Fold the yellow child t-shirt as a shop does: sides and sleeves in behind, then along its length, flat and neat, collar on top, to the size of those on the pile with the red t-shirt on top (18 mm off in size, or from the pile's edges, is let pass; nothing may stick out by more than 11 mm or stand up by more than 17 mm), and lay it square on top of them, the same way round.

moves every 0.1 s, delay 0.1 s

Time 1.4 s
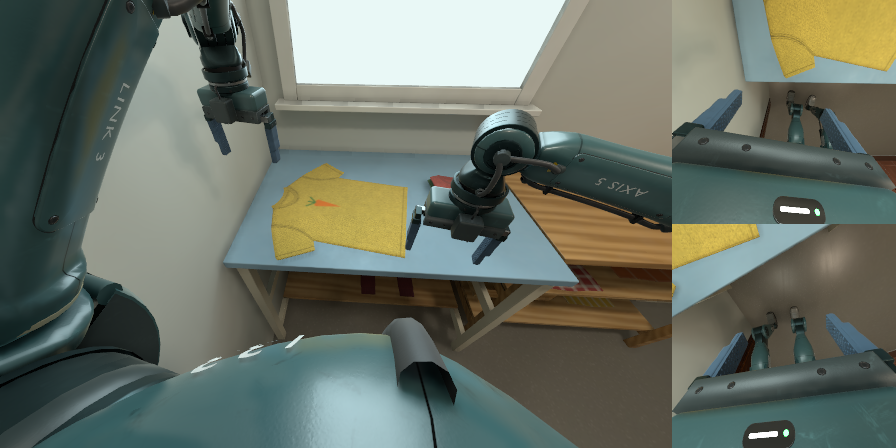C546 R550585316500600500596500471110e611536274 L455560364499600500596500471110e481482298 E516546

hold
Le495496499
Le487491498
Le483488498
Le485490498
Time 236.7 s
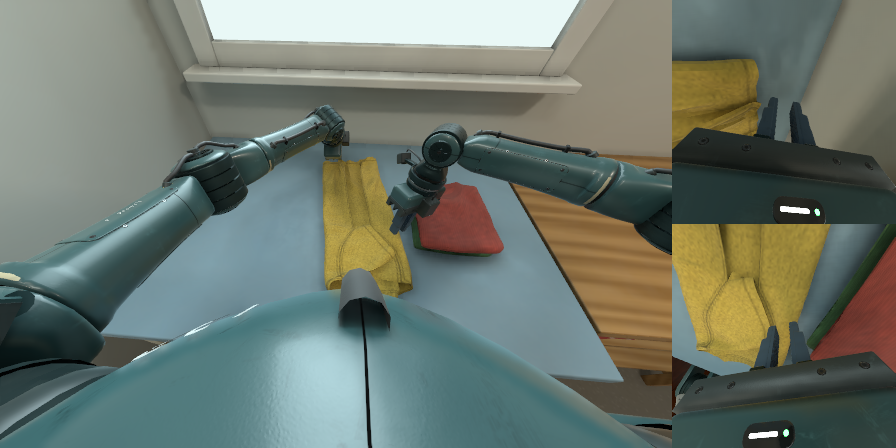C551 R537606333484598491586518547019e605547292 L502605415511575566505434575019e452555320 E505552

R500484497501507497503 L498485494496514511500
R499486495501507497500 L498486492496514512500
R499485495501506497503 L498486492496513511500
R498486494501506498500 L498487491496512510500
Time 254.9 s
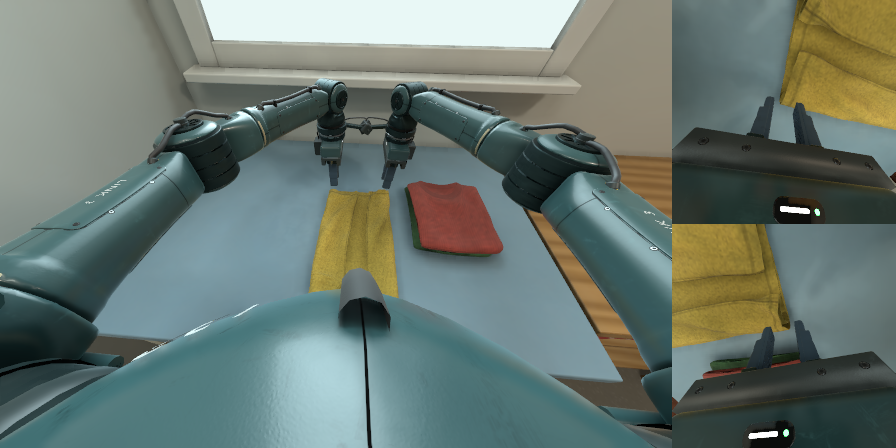C551 R537606374494599491510509599030e569545310 L500605376505599491490491401028e451545322 E505552

L501500501500501500500
hold
hold
R500502500499499500500 L500502499
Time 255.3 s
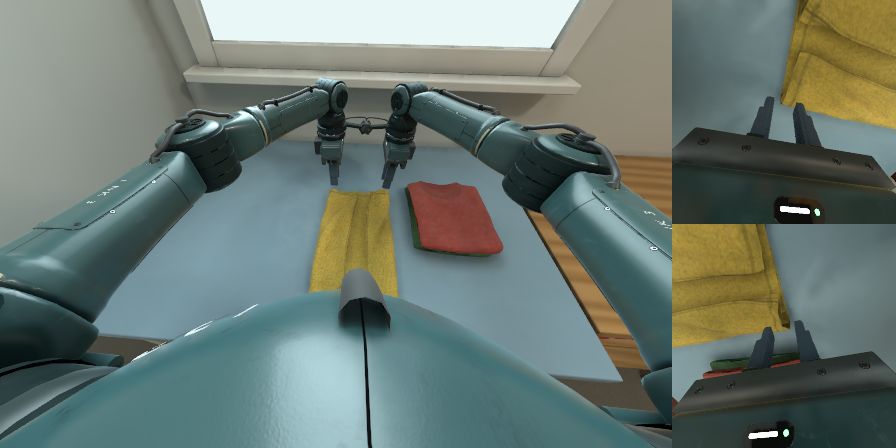C551 R537606374494599491510509599030e569545310 L500605376505599491490491401028e452545322 E505552

R499504499 L500504499499500500500
R498506498498500500500 L500506498498500500500
R499507498498500500500 L501507498497500500500
R499508498497500500500 L501509498497500501500
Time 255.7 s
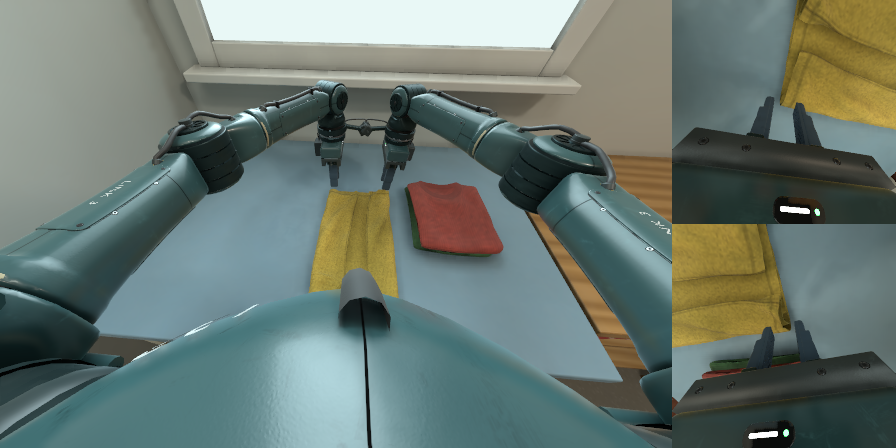C551 R537607373494599490509510599030e568545310 L500606376504599490490490401028e453546322 E505552

R499510498497500501500 L501510498497500501500
R499510499 L500511499
R500510499 L500511500
R500509500 L500510500
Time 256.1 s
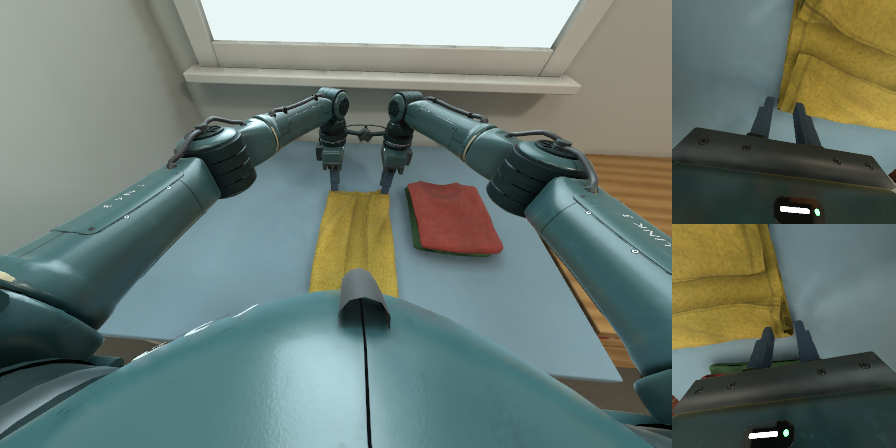C551 R536611373493599486509514599030e564547310 L501610375504599486490486402028e458547320 E505552

R500508500 L500508500
R500507500 L500507500
R500505500 L500506500
R500503500
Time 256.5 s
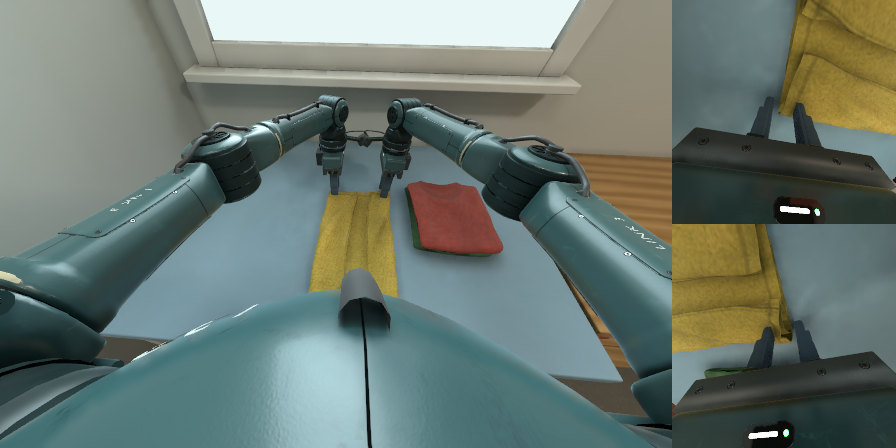C551 R536614372493599486509514599030e564549310 L500614375503599486490486401028e459549320 E505552

hold
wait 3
L500501500
R500502500 L500502500
L500503499
